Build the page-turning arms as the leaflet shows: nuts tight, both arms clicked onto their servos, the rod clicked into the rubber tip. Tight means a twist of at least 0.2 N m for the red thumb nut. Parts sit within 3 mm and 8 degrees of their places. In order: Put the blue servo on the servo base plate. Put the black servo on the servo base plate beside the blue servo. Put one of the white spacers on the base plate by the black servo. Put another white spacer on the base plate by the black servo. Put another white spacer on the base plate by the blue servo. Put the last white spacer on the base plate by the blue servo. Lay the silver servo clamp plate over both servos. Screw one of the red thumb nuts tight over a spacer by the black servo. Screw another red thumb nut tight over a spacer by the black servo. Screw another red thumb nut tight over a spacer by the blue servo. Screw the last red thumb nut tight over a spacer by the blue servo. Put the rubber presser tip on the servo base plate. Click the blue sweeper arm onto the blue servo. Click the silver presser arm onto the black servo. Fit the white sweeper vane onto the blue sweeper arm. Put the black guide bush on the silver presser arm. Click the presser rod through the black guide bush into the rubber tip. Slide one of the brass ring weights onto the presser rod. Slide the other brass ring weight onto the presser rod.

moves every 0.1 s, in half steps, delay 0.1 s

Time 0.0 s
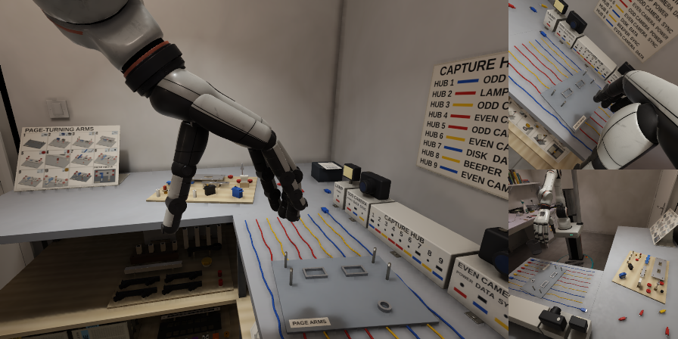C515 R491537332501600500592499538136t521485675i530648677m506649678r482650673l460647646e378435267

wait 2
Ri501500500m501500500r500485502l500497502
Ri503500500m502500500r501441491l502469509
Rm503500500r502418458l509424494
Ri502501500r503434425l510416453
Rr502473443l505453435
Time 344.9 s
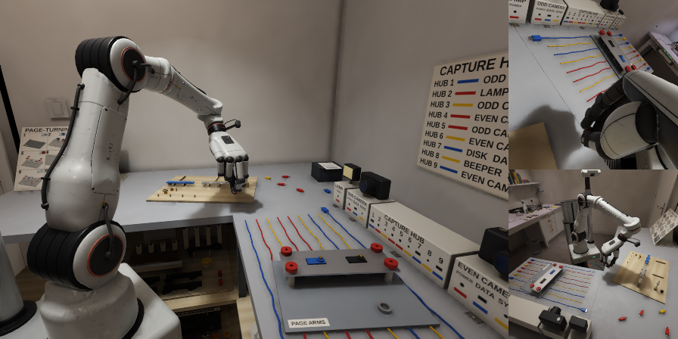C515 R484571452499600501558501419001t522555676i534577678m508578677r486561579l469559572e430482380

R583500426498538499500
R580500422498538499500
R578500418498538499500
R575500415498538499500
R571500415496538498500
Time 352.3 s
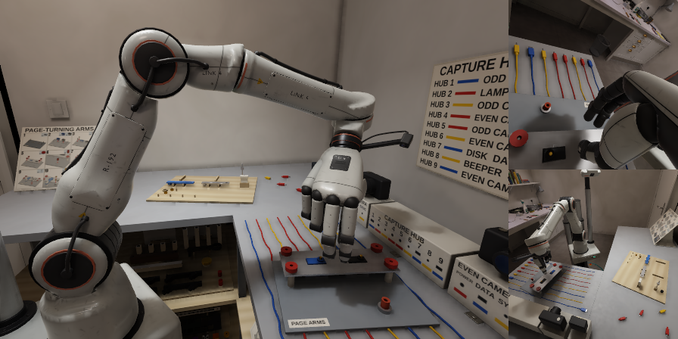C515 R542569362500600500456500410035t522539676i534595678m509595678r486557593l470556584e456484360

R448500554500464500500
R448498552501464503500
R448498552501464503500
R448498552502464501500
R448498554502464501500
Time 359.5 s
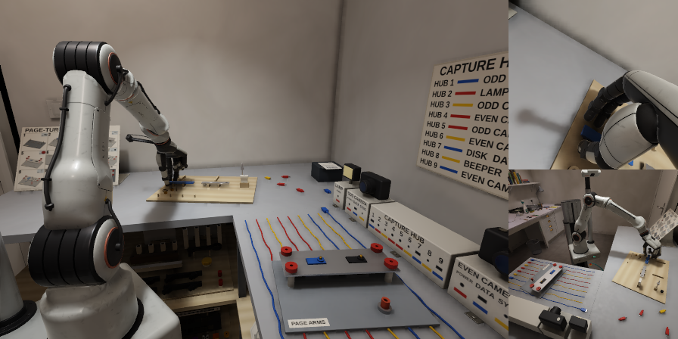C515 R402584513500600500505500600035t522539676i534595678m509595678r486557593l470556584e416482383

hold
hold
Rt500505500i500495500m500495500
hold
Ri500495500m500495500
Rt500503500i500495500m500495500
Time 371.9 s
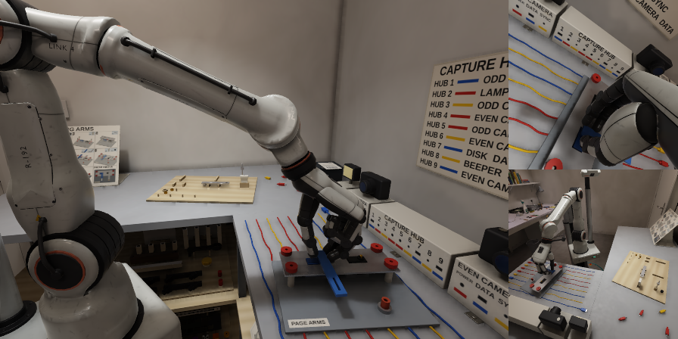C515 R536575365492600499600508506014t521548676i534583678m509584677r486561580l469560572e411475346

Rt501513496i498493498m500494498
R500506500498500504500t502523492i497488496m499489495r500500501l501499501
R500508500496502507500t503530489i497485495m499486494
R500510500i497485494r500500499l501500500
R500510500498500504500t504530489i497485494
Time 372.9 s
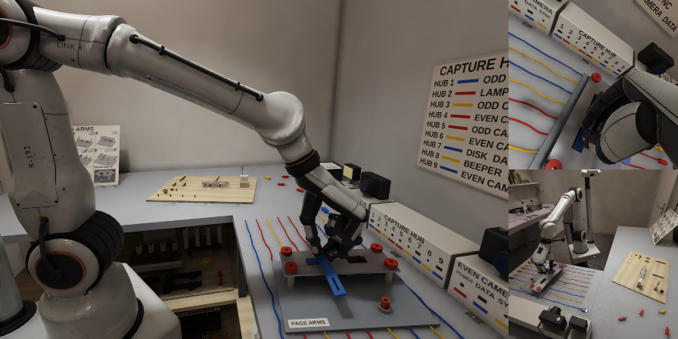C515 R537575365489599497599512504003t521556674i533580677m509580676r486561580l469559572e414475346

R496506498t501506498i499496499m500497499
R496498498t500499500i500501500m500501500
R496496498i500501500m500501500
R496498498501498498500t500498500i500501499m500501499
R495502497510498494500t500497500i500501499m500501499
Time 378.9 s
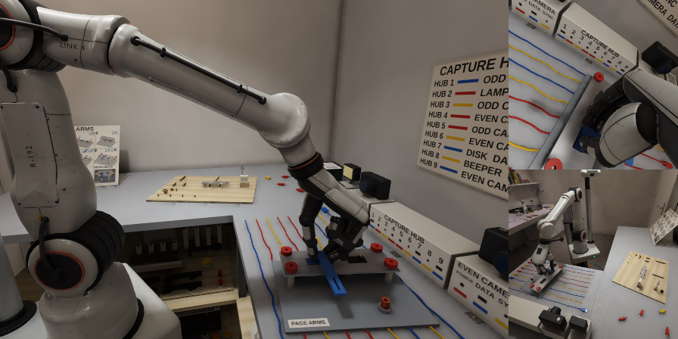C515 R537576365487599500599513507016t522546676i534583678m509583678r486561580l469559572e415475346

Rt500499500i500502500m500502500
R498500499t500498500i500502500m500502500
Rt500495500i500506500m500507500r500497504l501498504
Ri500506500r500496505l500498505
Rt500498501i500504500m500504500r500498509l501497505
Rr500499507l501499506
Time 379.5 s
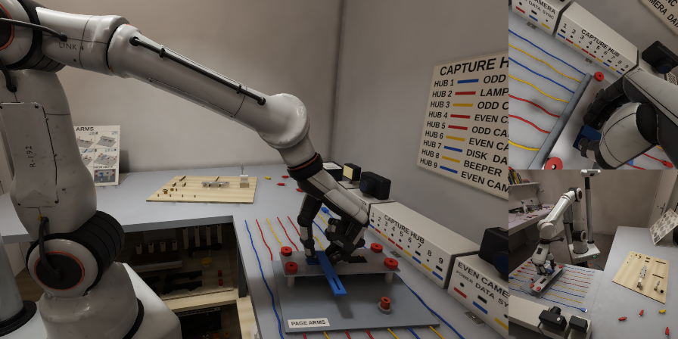C515 R536576365487599500599513507028t522541676i534590678m509591678r486558584l469557576e415475346

Rr500500506l501499505
Rl500500505
Rr500500503
hold
hold
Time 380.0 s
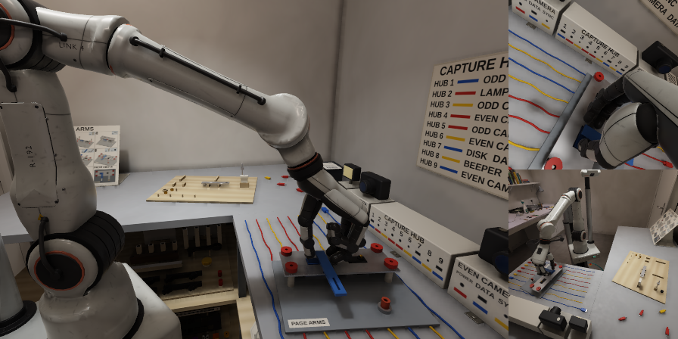C515 R536576365487599500599513507029t522541677i534591678m509592678r486557593l469556584e415475346

R499476502t500497500i500503500m500503500
R497452505
R483446525499492497500
R468458549499484497500
R456472568500480500500
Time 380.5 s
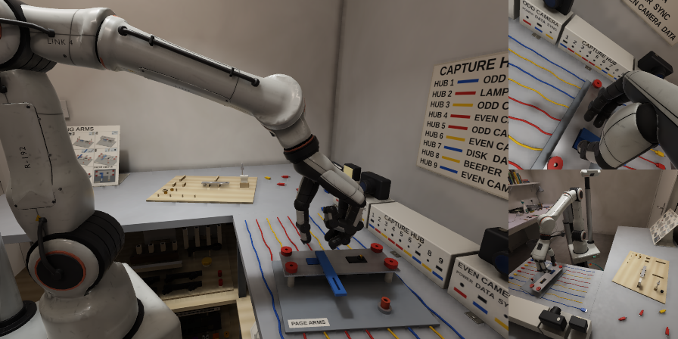C515 R533566370489599499599512513035t521538677i534594678m509594678r486557594l469556584e409475345

R448486579502478501500
R444496588503476499500
R441502589503474499500
R440504591503474499500
R440504591503474499500
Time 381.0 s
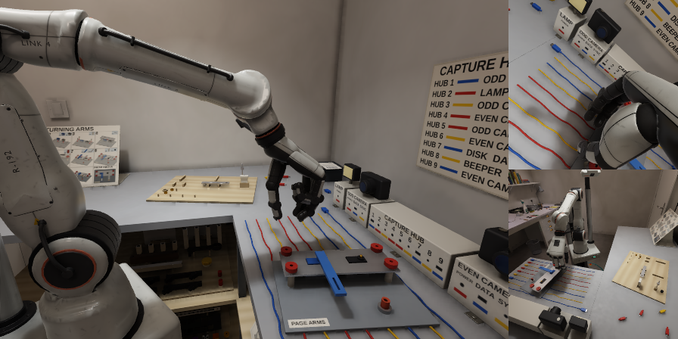C515 R518564393491600496593510534035t521538677i534594678m509595678r486557594l469556584e401477339

R439506592503472499500
R440506591504472500500
R442504592504474502500
R442504592504474502500
R440504591504474500500
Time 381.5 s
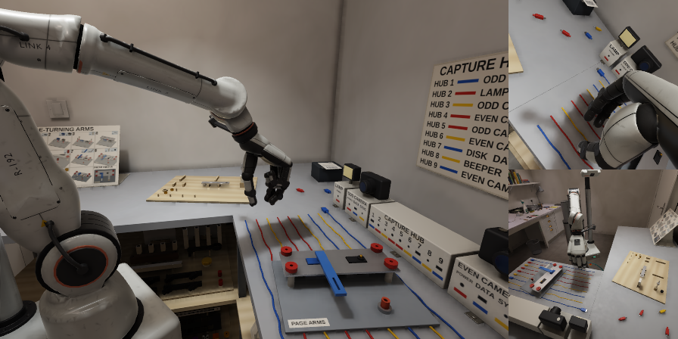C515 R503565416494600494583509555035t521538677i534594678m509595678r486557594l469556584e403477334

R440504591504474500500
R440504591504474500500
R442506592506474501500
R442504592506474501500
R440504591506474501500
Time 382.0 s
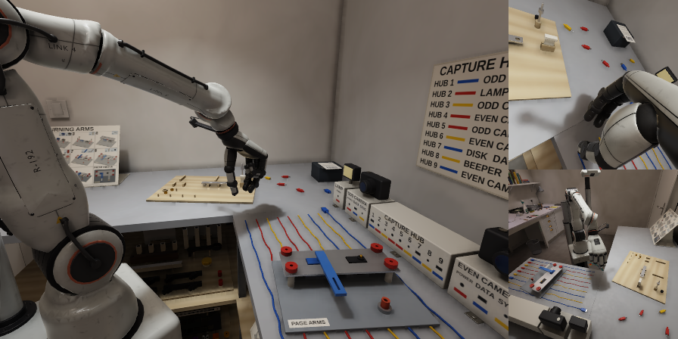C515 R485566443497600494566506575035t521538677i534594678m509595678r486557594l469556584e412476336

R440504591506474501500
R443504590504474500500
R441504589504474500500
R440504591506474501500
R442502592505474503500
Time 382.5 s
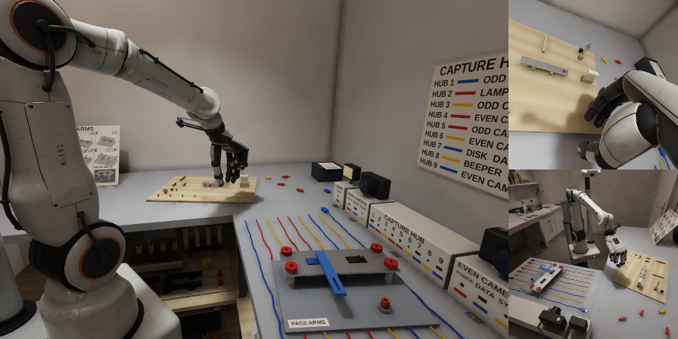C515 R471567466499600495548504588035t521538677i534594678m509595678r486557594l469556584e418475344

R442504592505472503500
R440504591506472501500
R441504589506474501500
R445504586506476501500
R449508582506478501500
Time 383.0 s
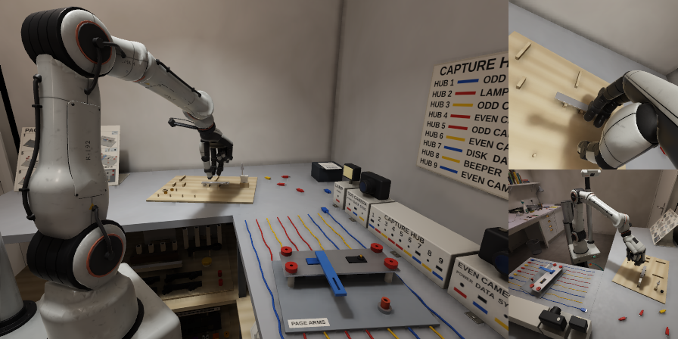C515 R454568491501600497524503597035t522538677i534594678m509595678r486557594l469556584e424476361

R454514573505480503500
R458520564505480503500
R469532547505486503500
R480538530505492503500
R491524513504496500500
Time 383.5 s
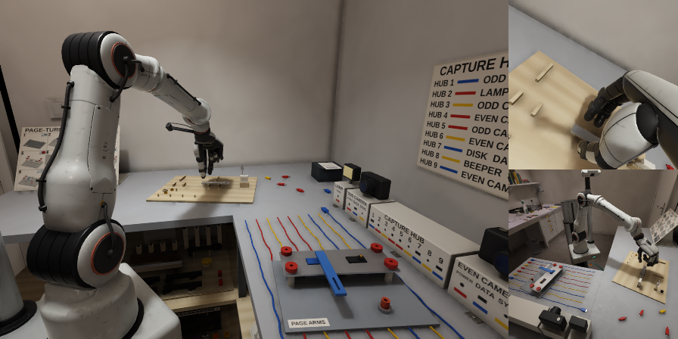C515 R443575509500600499507501600035t522538677i534594678m509595678r486557594l469556584e426481378

R496508503
hold
hold
hold
hold
R502496496
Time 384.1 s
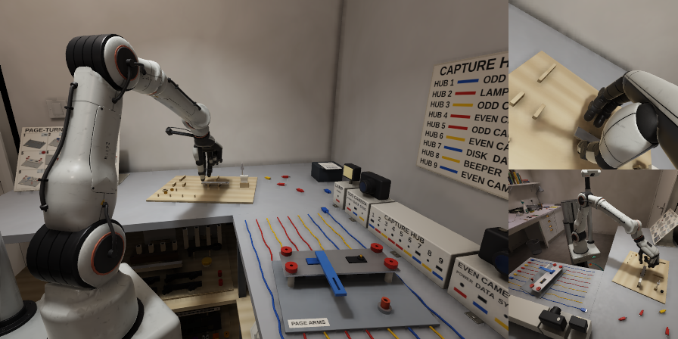C515 R442577509500600500506500600035t522538677i534594678m509595678r486557594l469556584e426481378

hold
hold
hold
R498514504
R496528507500498500500
R495534504
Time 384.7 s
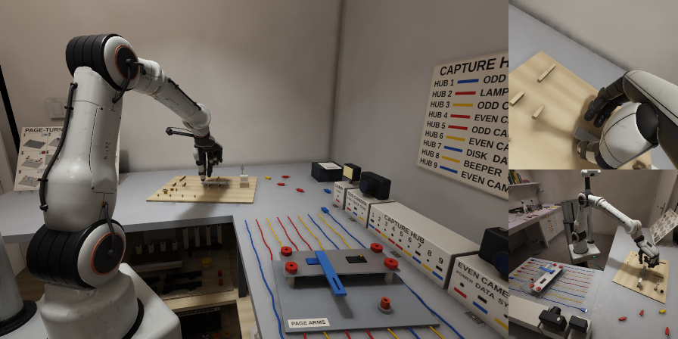C515 R442577510500600500506500600035t521538677i534594678m509595678r486557594l469556584e426481379

R498528499
R501516498
hold
hold
hold
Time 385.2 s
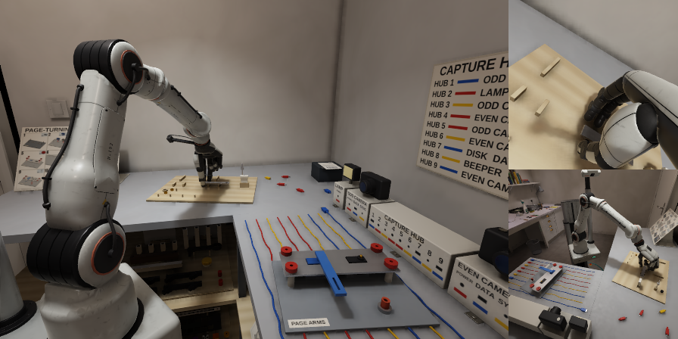C515 R442584511500600500505500600035t522538677i534594678m509595678r486557594l469556584e427482382

Rt500507500i500495500m500496500
hold
Rt500506500i500495500m500496500
Rt500505500i500495500m500496500
Rt500505500i500495500m500496500
Rt500505500i500495500m500496500
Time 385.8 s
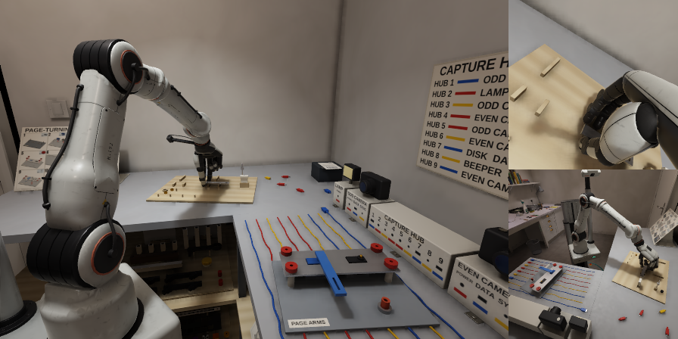C515 R442584511500600500505500600021t522546677i534588678m509589678r486557594l469556584e427482382

Rt500500499i500500499m500499500
Rt501510497i499495498m500497498r500500499l501500499
Rt502519494i498491497m499493497r500500496l501501496
R500498496t503525491i498487496m499489495r500500496
Rr500500496l501501496
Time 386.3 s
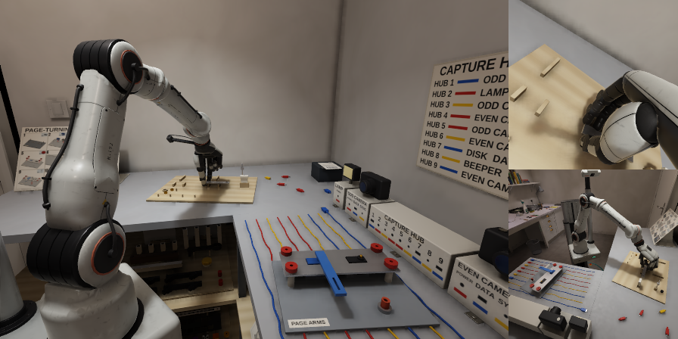C515 R442584511500600500505500600016t521550676i534586678m509587677r486557592l470556582e427482382

Rr500500496l501501497
Rt503522493i497487496r500500496l501501497
Rr500501496l500501497
Rr500501496l500500497
R501486498t503522492r499501496l500501497
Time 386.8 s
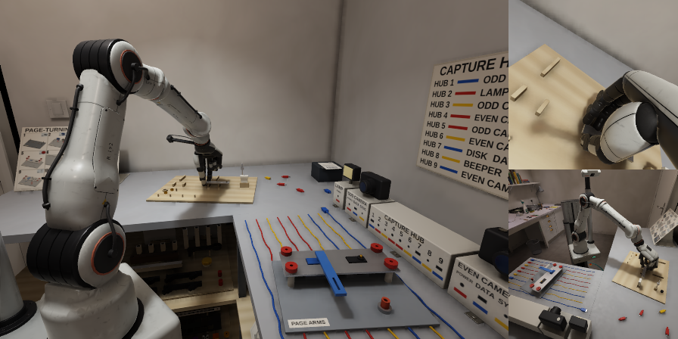C515 R442584510500600500505500600014t521551676i533586678m509587677r486558585l470558577e427482382

R501466498
R505444491500502500500i498486495r499501497l500501498
R511430483500504500500
R523430469500508500500r500502498l500501499
R535440453500514500500
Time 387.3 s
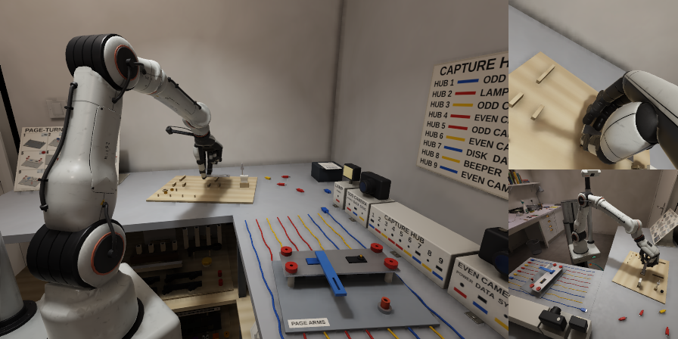C515 R443574509500600500507500600014t521550676i533585678m509587677r486559580l469559573e426480377

R546458436499518502500
R556474425497520501500
R563486417498522499500
R564494414498524499500
R565498412498526499500
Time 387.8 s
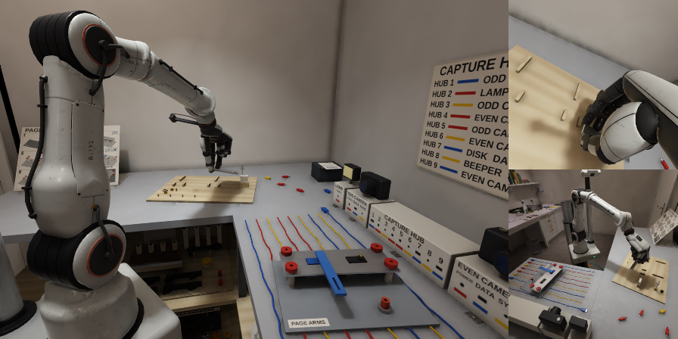C515 R456564492500600501524499597014t521550676i533585678m509586677r486560579l469560572e424476361

R564500414496524498500
R565500412496524498500
R567500413496524498500
R567500413496524498500
R566500415496524498500
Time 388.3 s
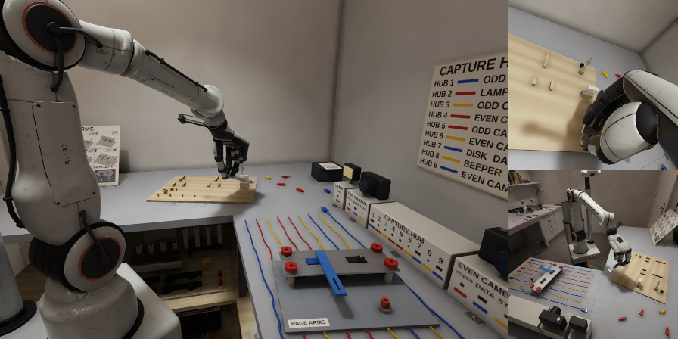C515 R474563469499600501546499589014t521550676i533585678m509586677r486560579l469560572e419475346

R564500414496524498500
R564500414496524498500
R567500413496526498500
R567500413496526498500
R566500415496524498500
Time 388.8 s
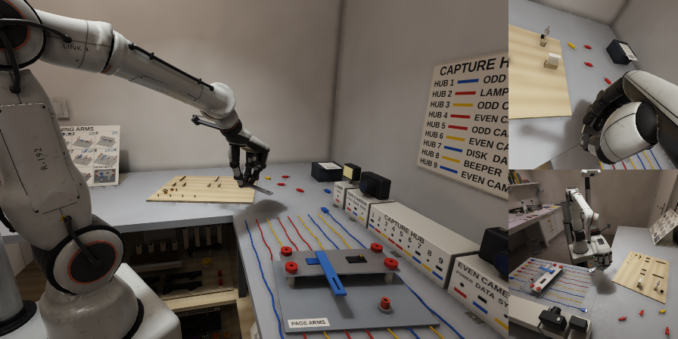C515 R492563446500600501565499576014t521550676i533585678m509586677r486560579l469560572e412476338

R566500415496524498500
R567500413496526498500
R566500415496524498500
R566500415496524498500
R566500415496524498500
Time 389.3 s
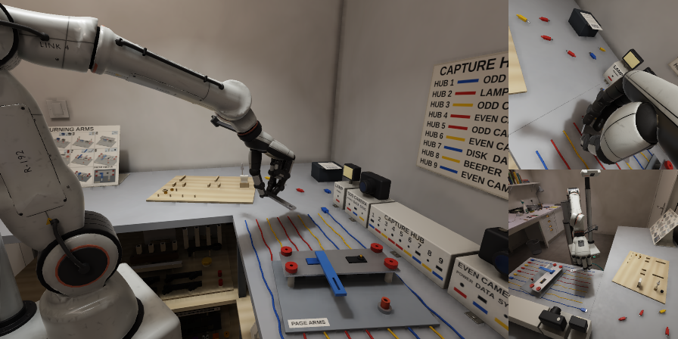C515 R511563423499600501581500559014t521550676i533585678m509586677r486560579l469560572e407476337

R566500415496526498500
R566500415496526498500
R567500413497524496500
R566500415497524496500
R566500415496524498500
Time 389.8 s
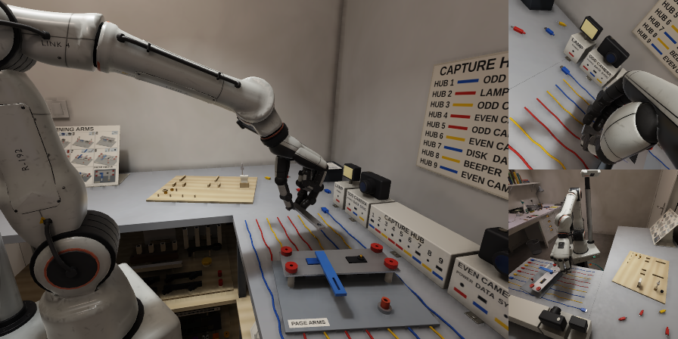C515 R529563400499600501592500539014t521550676i533585678m509586677r486560579l469560572e407476342

R566498415496524498500
R566500415496526498500
R563504417496524498500
R556508425496522498500
R552514434496520498500
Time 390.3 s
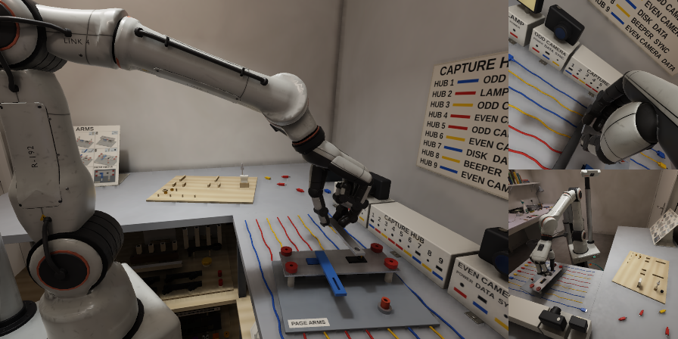C515 R546564377499600501599501517014t521550676i533585678m509586677r486560579l469560572e416475346

R542524445496516498500
R530536459497512496500
R516532477
R506516492498502499500
hold
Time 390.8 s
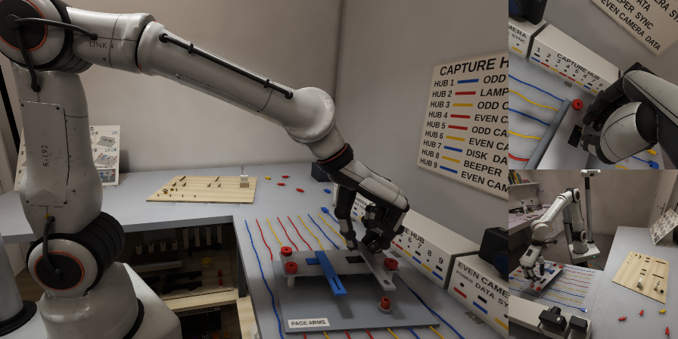C515 R556570364500600500600500504014t521550676i533585678m509586677r486560579l469560572e425475347

hold
hold
hold
hold
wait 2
R499506506493502496500
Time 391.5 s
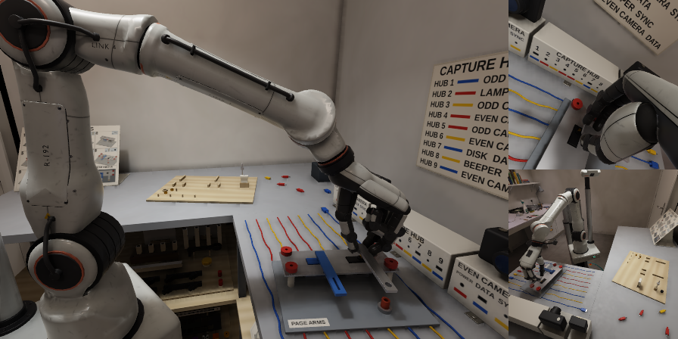C515 R556571364500600500600500504014t521550676i533585678m509586677r486560579l469560572e425475347

R501512512486502493500
R503514517484502492500
R503512515487502491500
R503510508492500494500
R502506501
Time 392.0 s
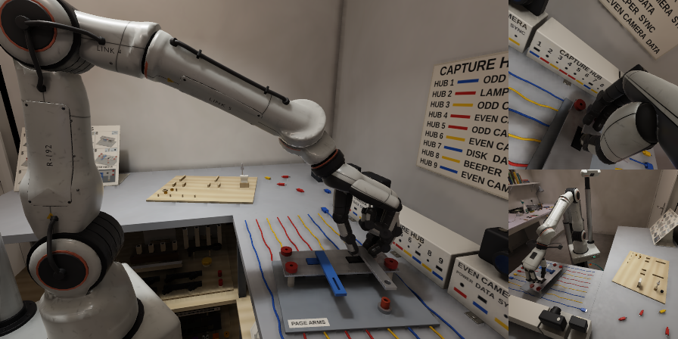C515 R557574367505599490600495502014t521550676i533585678m509586677r486560579l469560572e426475348

R502504496
R502504496
R501506498
R498508499
R498508499
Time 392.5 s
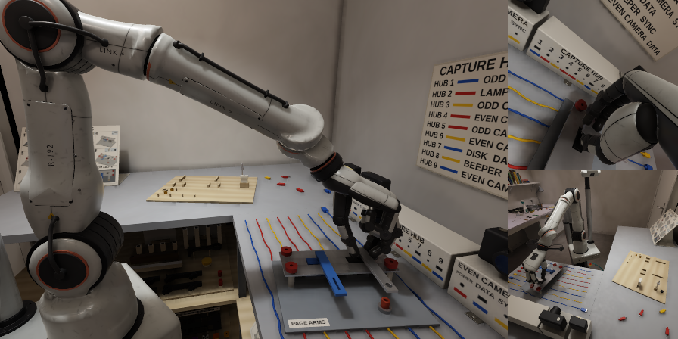C515 R558575367507599489600494503014t521550676i533585678m508586677r486560579l469560572e426475348

hold
hold
Rt502517495i499490497m500493497r500501500
R501500498t501506498i500497499m500497499
Rt500499500i500501500m500501500r500499500
R499500497502500501500t500499500i499502500r500499500
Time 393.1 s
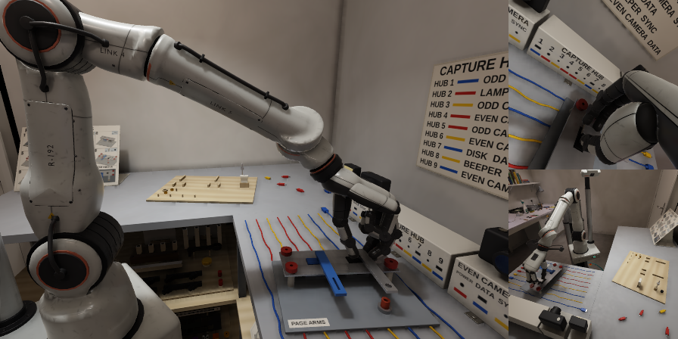C515 R558576367507599489600494503015t521549676i534585678m509586677r486561580l469560572e427475348

R499500497512498504500t500499500i499502500m500502500
R500498496521496506500t500498500i500502500m500503500
R501498494526494507500i500502500m500503500
R504496493529496506500t500498500l500500501
R505494494527496505500t500498500i500501500m500500501r500497504l500500504
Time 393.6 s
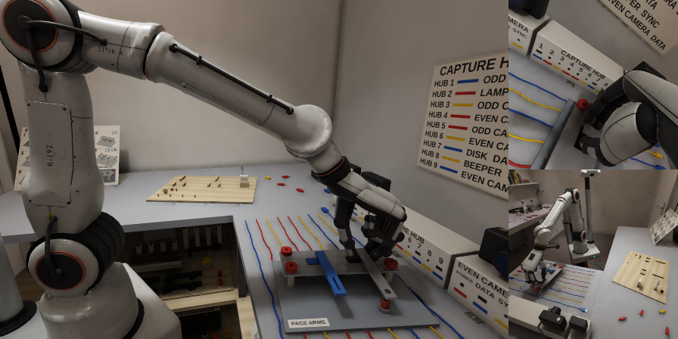C515 R558576366502600501600498505022t521546677i533588678m509590677r486560580l469560572e427475348

Rt500498500i500501500r500498509l501497507
Rr500499507l502495506
Rr500500504l501497505
Rr500500503l501498504
Rt500504500i500497500m500496500r500500506l500500504
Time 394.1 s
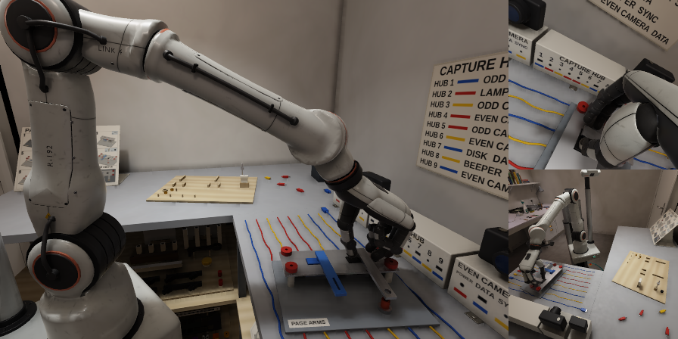C515 R559575366500599513600499507025t521544677i533589678m509590678r486557588l470555580e429475347

Rt500505500i500496500m500495500
Ri500496500m500495500
Rt500499500i500496500m500495500
Ri500496500m500499500
Rt501504499i500500499m500499499
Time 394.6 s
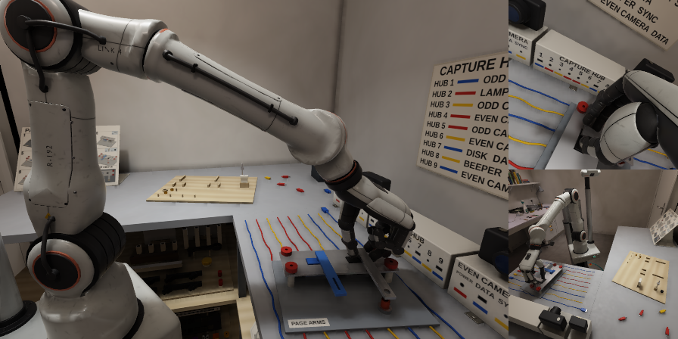C515 R559575366500599513600499507018t521545677i533585678m509584679r486557594l469555584e429475347

Rt501511497i500499499m500497498r500500497l501501498
Rt501515496i499497498m500494497r500500496l501501496
Ri499495499r500500496
Rr500500496l501501496
Rr500500496l501501497
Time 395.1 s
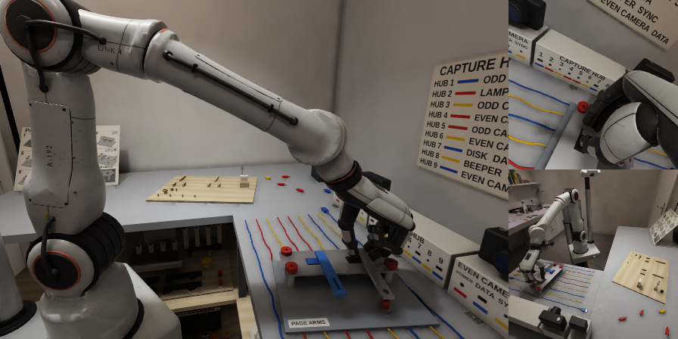C515 R558576366500599513600499507016t521548676i533585677m509584678r486557590l470556581e429475347

Rr499500496l500501497
Rr499501496l500501497
R499500502498500499500
R496500503488498494500r500501496l500501497
R495500504480496490500
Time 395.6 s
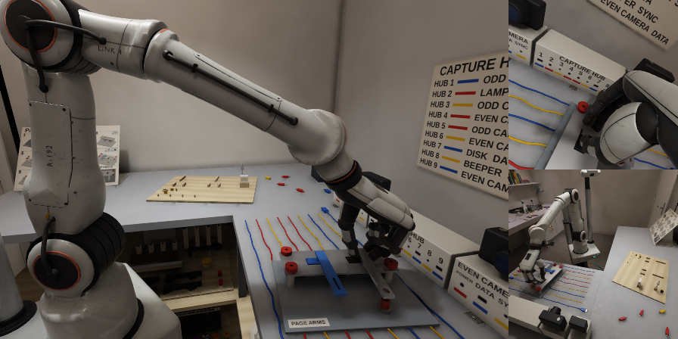C515 R559576366500599512600499507016t521548676i533585678m509584678r486558584l470558576e429475347

R497504505484496492500r500501497l500501497
R498506504491498495500
R497504501496500498500r500502499
hold
Ri499495498r499502499
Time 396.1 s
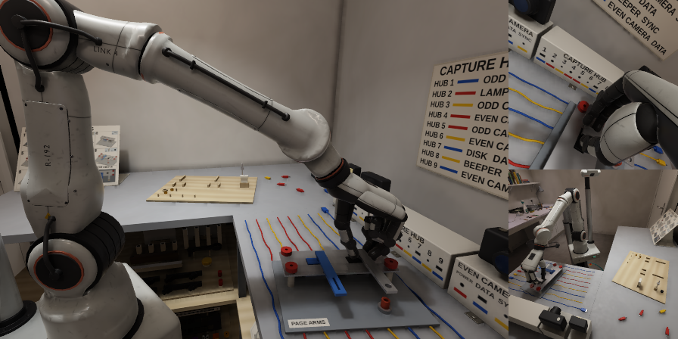C515 R558576367506600501599494509015t521548676i533585678m509584678r486560580l469559572e426475348

hold
Rt501517495i499492497m499492497r499501500l501500501
R497508501498500499500t502527491i498487496m499487495r500500501l501499501
Rt503531489i498486495m499485494
R498510499498500499500i498486495r500500499
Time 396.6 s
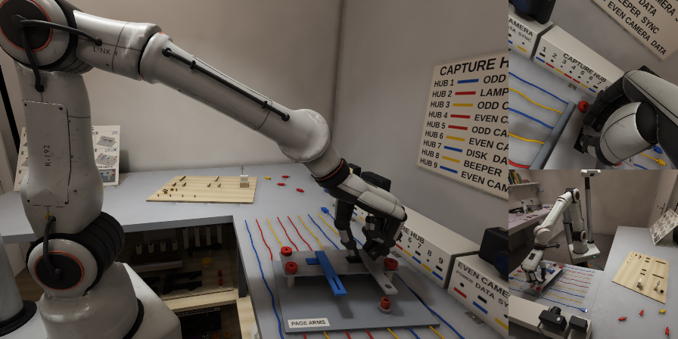C515 R558576367507600501599493509014t521549676i533584677m509584678r485561580l469559573e426475348

Rm499485493r500501499l500501499
hold
hold
R500512500
R499514502498502499500
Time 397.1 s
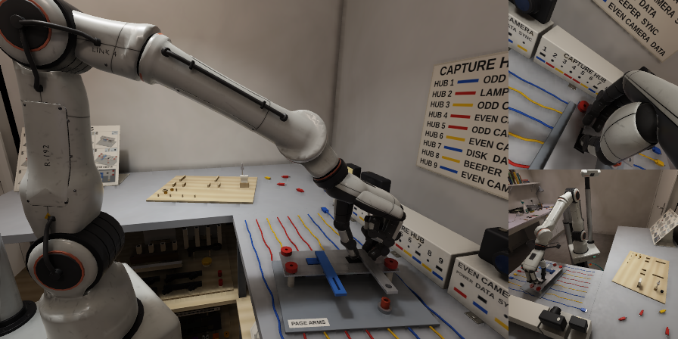C515 R558576367508600500599492509014t521549676i534584677m509584678r486561580l469560572e426475348

R497520501
R498524499
R498526499499500502500
hold
hold
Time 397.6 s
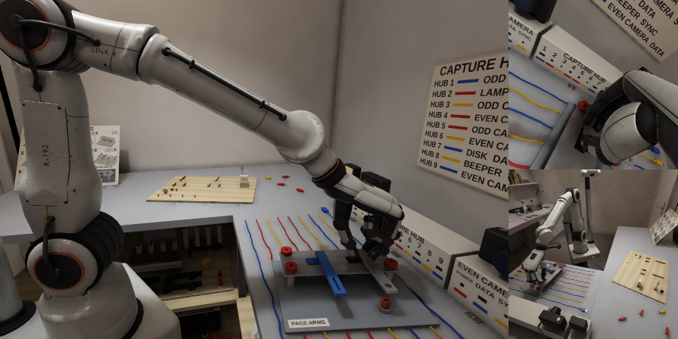C515 R558576367509600499599492509014t521549676i534584677m509584678r486561580l469560572e426475348

hold
R498518499
R498510499
R498506499
R498502499
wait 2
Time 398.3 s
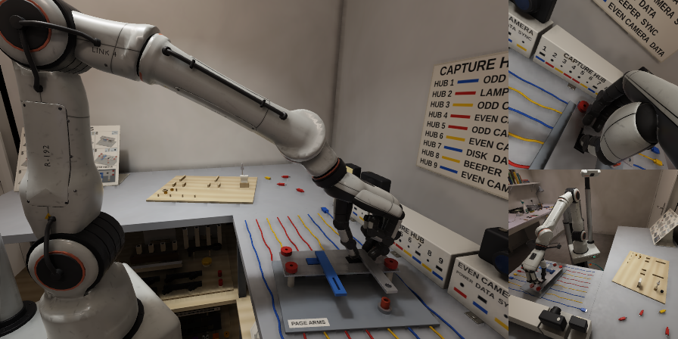C515 R558576367508600499599492509014t521549676i534584677m509584678r486561580l469560572e425475348

Rt503524492i498490497m500489495
Rt501508498i499497499m500496499
Rt500499500i500501500m500501500
Rt500499500i500501500
Rt500498500i500501500m500501500
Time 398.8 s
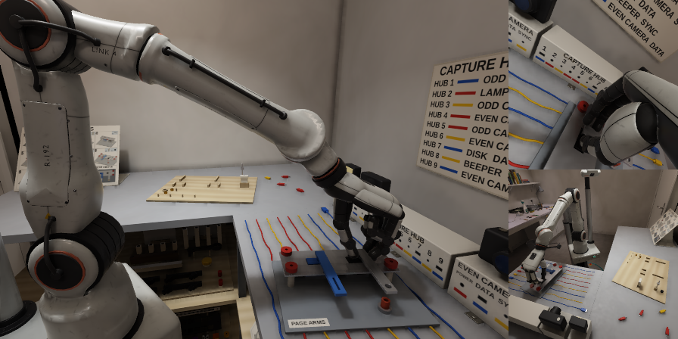C515 R558576367508600498599492509017t521547676i534586678m509585678r486561580l469560572e425475348

Rt500498500i500502500m500502500
R500502500t500495500i500505500m500506500r500499502l500499502
Rt500494500i500505500r500500505
Rt500494500i500502500r500499506l501498505
Rt500494501r500499504l502497508
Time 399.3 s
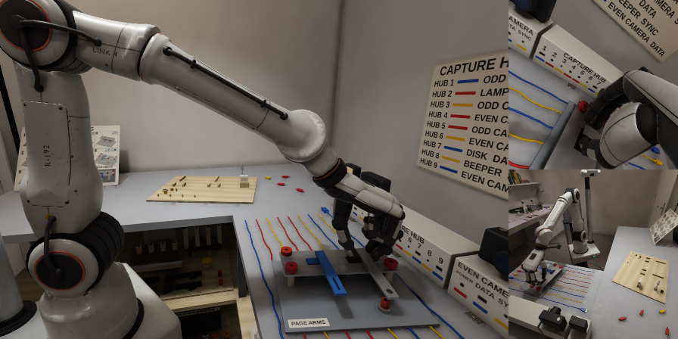C515 R558576367508600499599492509027t521543676i534591678m509591678r486560585l469558575e426475348

Ri500500501r500496506l501499505
Ri500501500r500498507l500500504
Rt501496501r500498505l500500502
Rr500500503l500500502
Rt501497501l501500502
